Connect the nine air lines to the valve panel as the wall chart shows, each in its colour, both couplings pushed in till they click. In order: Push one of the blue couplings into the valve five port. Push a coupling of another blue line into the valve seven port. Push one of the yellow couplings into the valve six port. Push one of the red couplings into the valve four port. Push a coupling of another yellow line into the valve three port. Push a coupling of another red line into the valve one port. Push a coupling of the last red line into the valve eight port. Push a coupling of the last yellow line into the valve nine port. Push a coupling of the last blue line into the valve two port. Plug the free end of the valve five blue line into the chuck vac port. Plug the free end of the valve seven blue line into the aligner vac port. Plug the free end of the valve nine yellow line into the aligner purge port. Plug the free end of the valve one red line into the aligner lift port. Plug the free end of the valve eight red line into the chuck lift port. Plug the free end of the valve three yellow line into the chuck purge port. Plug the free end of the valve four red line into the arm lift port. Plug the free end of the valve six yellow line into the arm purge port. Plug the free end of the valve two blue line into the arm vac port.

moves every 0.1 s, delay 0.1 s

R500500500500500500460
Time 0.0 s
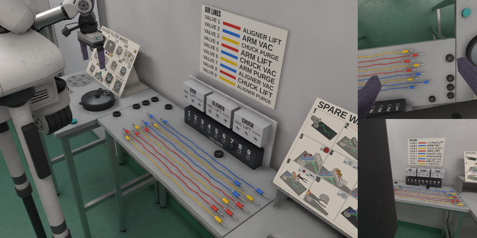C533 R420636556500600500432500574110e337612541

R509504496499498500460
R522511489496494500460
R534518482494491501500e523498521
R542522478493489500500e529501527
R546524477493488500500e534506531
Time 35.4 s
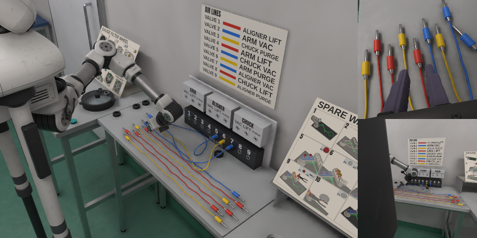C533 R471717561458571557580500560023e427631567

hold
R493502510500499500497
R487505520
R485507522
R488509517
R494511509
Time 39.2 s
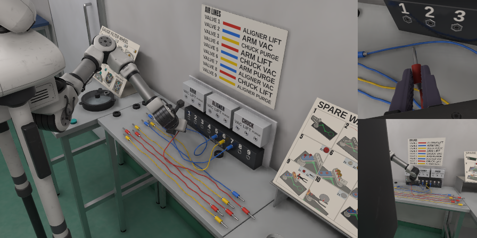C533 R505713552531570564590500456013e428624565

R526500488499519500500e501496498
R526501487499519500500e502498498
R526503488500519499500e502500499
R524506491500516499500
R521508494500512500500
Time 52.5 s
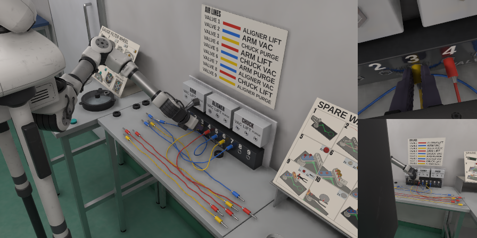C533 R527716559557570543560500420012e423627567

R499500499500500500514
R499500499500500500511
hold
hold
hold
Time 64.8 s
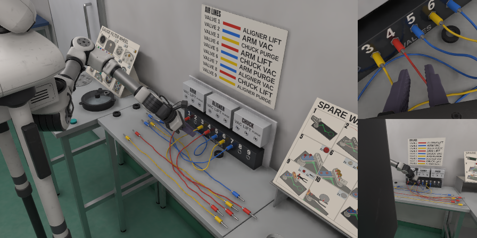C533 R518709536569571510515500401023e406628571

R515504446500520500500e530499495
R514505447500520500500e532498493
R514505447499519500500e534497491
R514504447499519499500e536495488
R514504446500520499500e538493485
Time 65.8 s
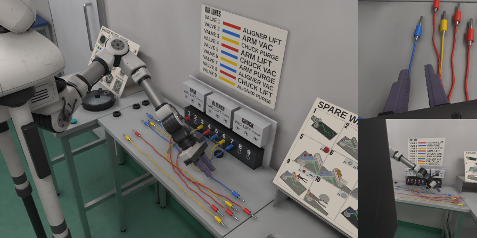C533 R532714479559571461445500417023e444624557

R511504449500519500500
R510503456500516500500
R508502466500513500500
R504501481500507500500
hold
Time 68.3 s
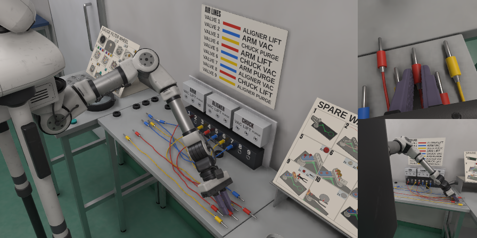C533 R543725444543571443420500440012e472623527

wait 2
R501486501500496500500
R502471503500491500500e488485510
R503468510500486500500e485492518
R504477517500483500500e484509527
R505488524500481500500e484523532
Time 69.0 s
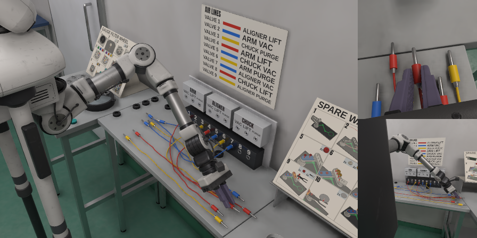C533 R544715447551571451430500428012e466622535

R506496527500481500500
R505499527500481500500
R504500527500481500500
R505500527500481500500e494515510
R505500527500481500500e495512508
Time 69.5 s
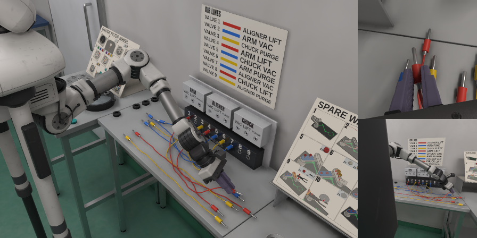C533 R547713461564571471459500409012e461633545

R504500527500481500500e496509506
R504499528501481499500e498507503
R503500528501481500500e499506502
R503500528500481500500e500506501
R503500528500481500500e500505501
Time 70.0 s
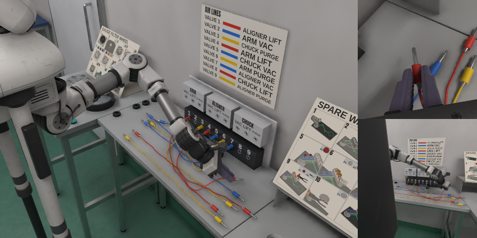C533 R549713474570571493489500401012e459636547

R503500527500481500500e501504500
R503500527500481500500e502504499
R502500527501480500500e503503498
R502500528501481500500e505503495
R502500528501481500500e505503495
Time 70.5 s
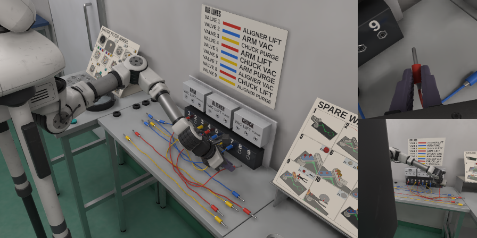C533 R551713490568571520528500404012e461639547

R502501528500481500500e503504498
R501503528500481500500e504506497
R501507526500484500500e503506498
R500509521500488500500
R500506513501493500500
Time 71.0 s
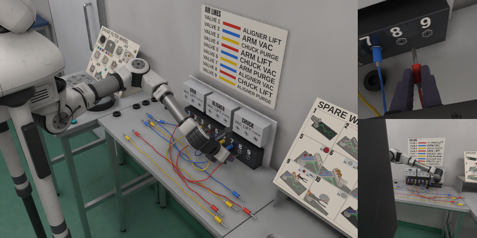C533 R552715505558571540557500418012e462642546

hold
hold
hold
R501500499
R503500500
R506500503500500499500
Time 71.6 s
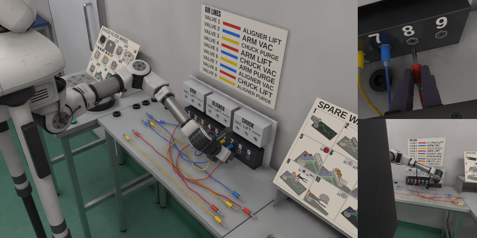C533 R553716507556571543560500420012e463643545

R509500507
R511500509
R511500509
R512500508
R512500508
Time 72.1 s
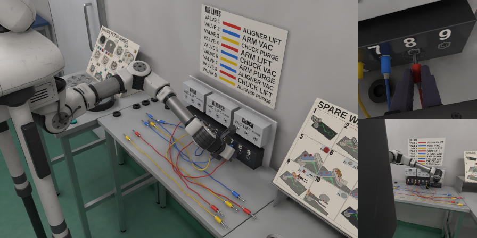C533 R557716511557570543561500421012e463643545

R513500509
R513500510
R511500508
hold
hold
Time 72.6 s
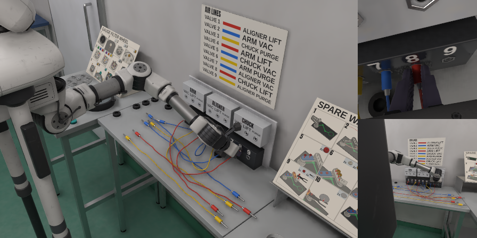C533 R561716513556571543561500421012e463644544

R502500501
R500500499
R499500498
hold
hold
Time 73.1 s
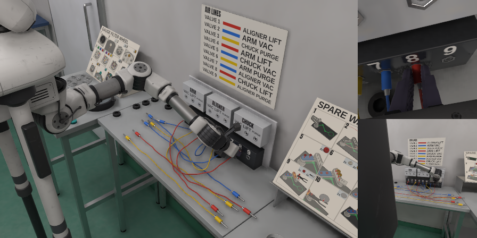C533 R561716513557570543561500420012e463644545

R500500499500500500515
R499500499500500500511
hold
hold
R500500500
hold
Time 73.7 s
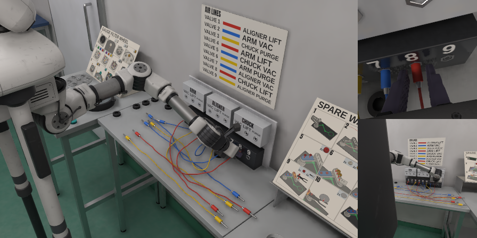C533 R561716513557570543561500420023e463644544

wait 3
R494486494500502500500
R488473487500505500500e492480506
R486475479500511500500e489478508
R486487473500516501500
R487497471500518501500
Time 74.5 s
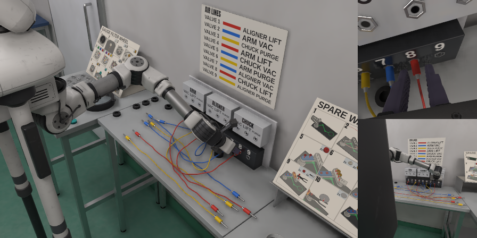C533 R556708508560570538554500416023e461638547

R489502471500519500500
R489504471499520500500
R489505471499520500500e493497505
R489505470500519500500
R489505471500519500500
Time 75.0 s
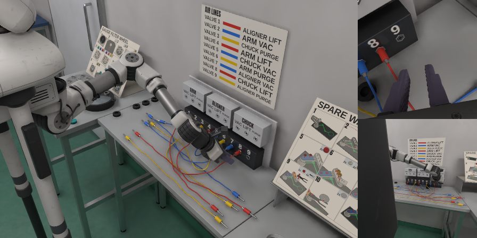C533 R550709492569570515521500402023e456636550

R488505471500519500500
R488504471500520500500
R488504470499520500500e497496502
R488505470499519500500
R487505471500519501500
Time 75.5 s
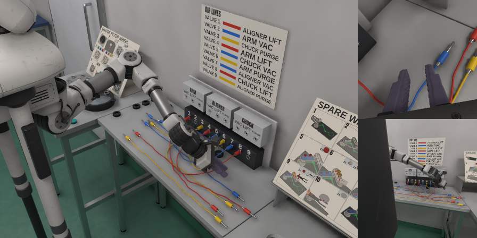C533 R543711477571570490486500401023e454635552

R487505471500519501500
R487504471500519500500e503492496
R486504471500520500500e505490493
R486504471500520500500e506488492
R486504471499519500500e508487489
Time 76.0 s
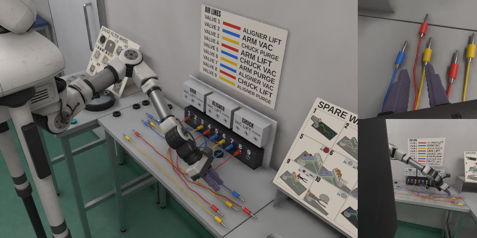C533 R535714461562571467452501412023e455632550

R486505471500519500500e510486487
R486505472500519501500e512483483
R488503477500516501500e511482482
R491502483500512500500e509485484
R494502490500507500500
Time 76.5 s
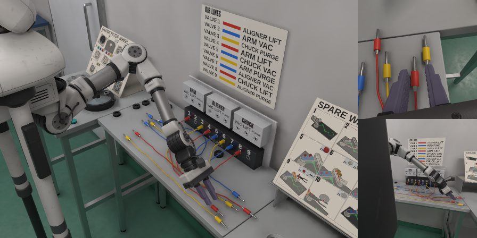C533 R528716447547571448426500433023e461624543

hold
hold
hold
R508502491500501500494
R516505483
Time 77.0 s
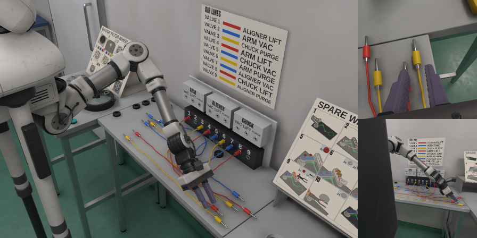C533 R527716444544571445422500438023e462622540

R516508481500502500500
R512510486
R507511493
R503513497500500500500
R501515500
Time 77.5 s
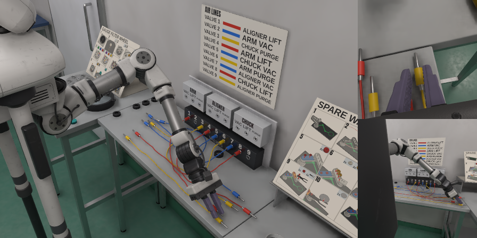C533 R533722437543571444420500439017e469628533

R500514500
R499508500
hold
R500501500
R500501500500500500483
hold
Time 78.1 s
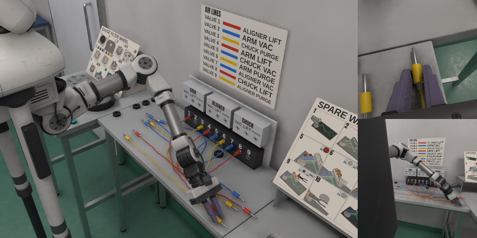C533 R533726437543571444420500439017e470632534

hold
hold
hold
hold
hold
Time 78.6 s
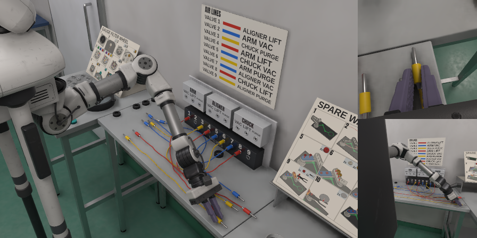C533 R533726437543571444420500439013e470632534

hold
R502485502500496500500e497487500
R503470504500491500500
R506468510500486500500
R509477517500483500500
R512488523500481500500e491508514
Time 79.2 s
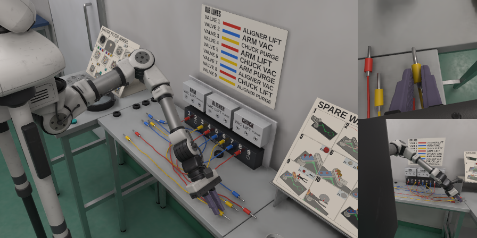C533 R535715440551571451431500428013e466628538

R513496525500481500500e494512511
R513500526500481500500e495514510
R513500527500481500500e497515507
R513500527500481500500e498511505
R513500526500481500500e500510502
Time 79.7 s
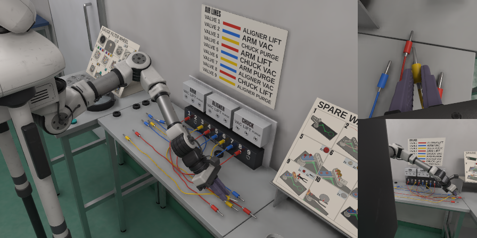C533 R542713453564571471459499409013e463634543

R512501526500481500500e501507500
R511500527501481500500
R511499527501481500500
R511500527500481500500
R511500527500481500500
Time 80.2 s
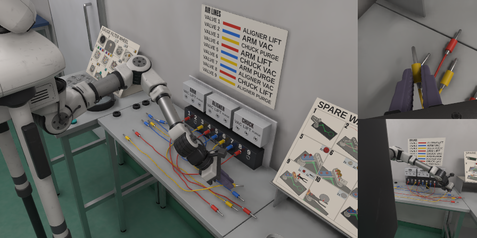C533 R548713466570571493490500401013e464637543

R511500527501481500500
R511500526501481500500e507501492
R511500526500480499500
R510500527500480499500
R509500527501481500500
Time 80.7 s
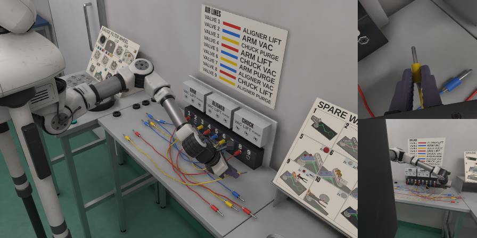C533 R554713480569571517525500403013e466640541

R509501527501482500500
R508503527500482500500
R506506526500484500500
R503508522500487500500
R501507513
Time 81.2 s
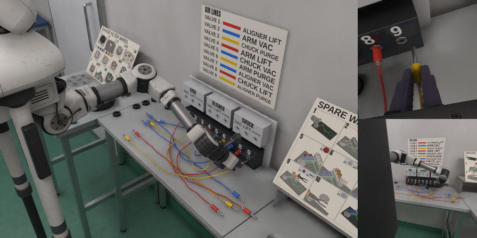C533 R559714494559571539555500417013e469643538

R500502504500498500500
hold
hold
R501500499500500501500
R502501500499500501500
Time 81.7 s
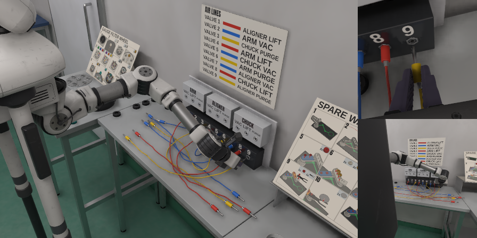C533 R559716497556571543560500420013e469645537

R505501503499500501500
R508500508e501497499
R511500509
R511499509
R511500508
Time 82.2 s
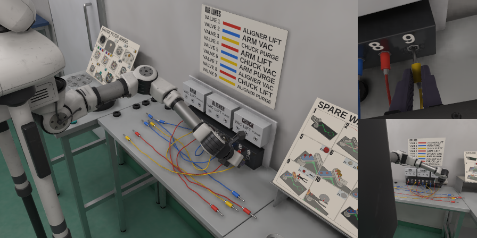C533 R562716500555572542561500421013e470644537

R512500509
R514500510
R514500511
R512501510
hold
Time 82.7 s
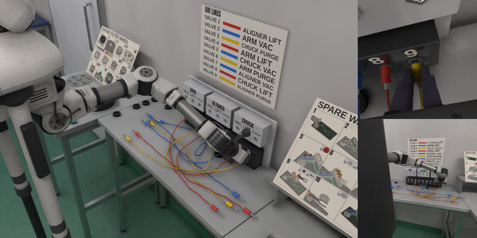C533 R567716503554573541561500421013e470645536

hold
hold
R506501504501499498500
R506501503501498498500
R505501504501501498500
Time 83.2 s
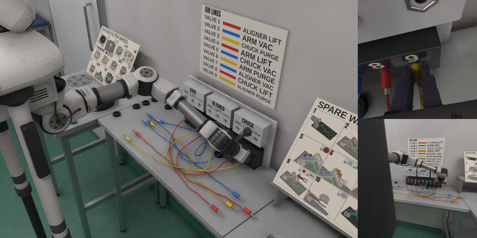C533 R568716504554573542561500421013e470645536

R505501505501504498500
R505501505501502498500
R505501504
R506501504501499499500
hold
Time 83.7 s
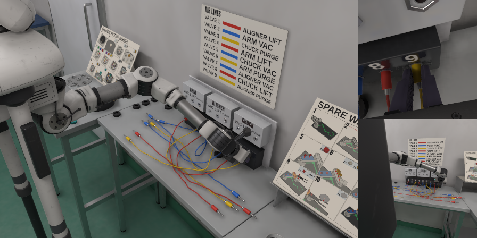C533 R568716504555573541560500420013e470645536

hold
R502501501
R500501499
R499501499
hold
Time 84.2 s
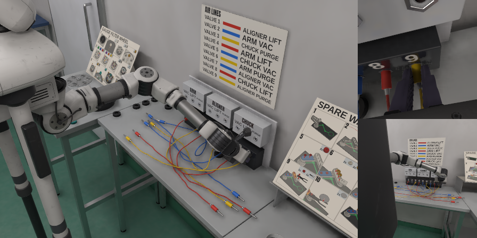C533 R568716504555572542561500420013e470645536

hold
R499501499500500500514
R499501499500500500510
hold
hold
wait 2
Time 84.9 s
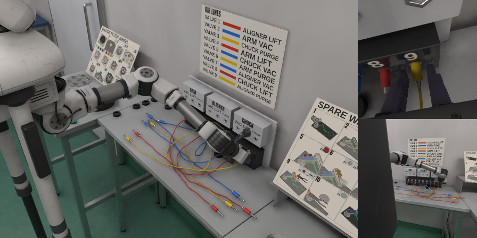C533 R567716503555572542560500420023e470645536

hold
hold
R493485496500498500500
R484472494500496500500
R472475505500490500500
R462488520500484500500e487487514
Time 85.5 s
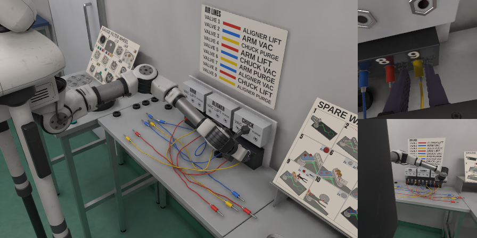C533 R564710502554572543562500422023e469642537

R458498530501481500500
R458503534501480500500
R458504535500480500500
R457505534500480500500
R457505534500479501500
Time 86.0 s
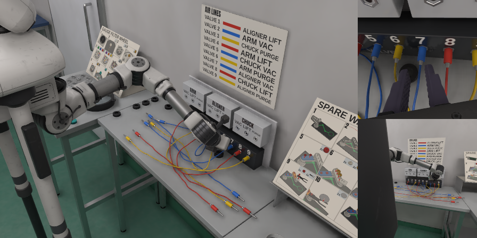C533 R543708517538572558584500446023e461639546

R457505534501479501500
R458505533501480500500
R457506532500480500500e480497515
R457505533500479501500e481486512
R457505533500479501500e480488512
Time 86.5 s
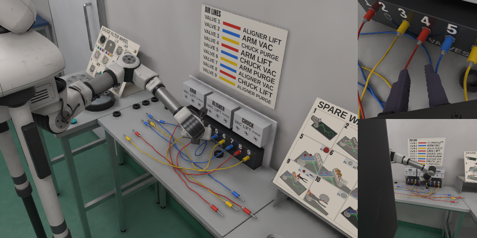C533 R519711537512571569599499483023e449638556

R457505532501480501500e480487511
R457505532501480501500e481485509
R458504531500480500500e476490512
R458504530500480500500
R458505530500480500500
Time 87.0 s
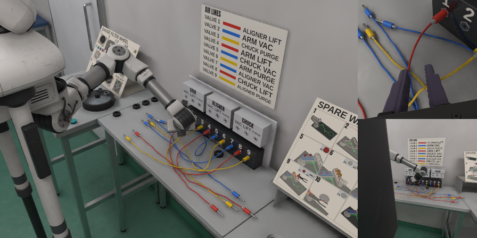C533 R499713552489571569599500516023e440633561

R458505531500480500500
R458505530500480501500
R459504529501481501500
R465504524501484500500
R473503519500487500500
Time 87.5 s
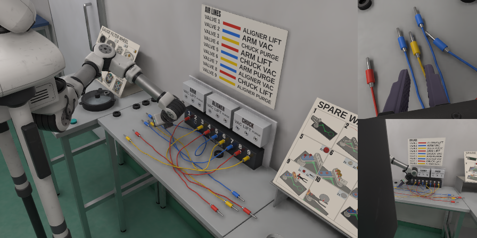C533 R477716569465571561587500550023e424634568

R485501511
R495500504500497500500
hold
hold
R493501510500501500489
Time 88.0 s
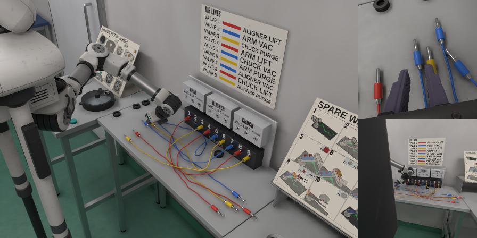C533 R470717574457571556580500560023e419634570

R485503520
R480504526
R478505527
R481506525
R486507519
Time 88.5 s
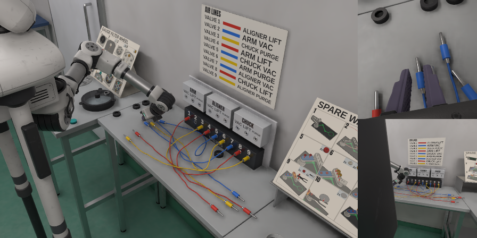C533 R463718585458571557580500560012e410633572

R492509510
R497512503
R500514501
R501513500500500501512
R500507500
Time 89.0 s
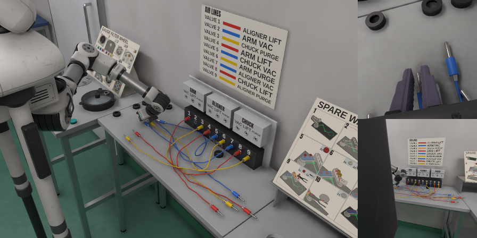C533 R459724590458571557580500560012e407635572

hold
hold
hold
hold
hold
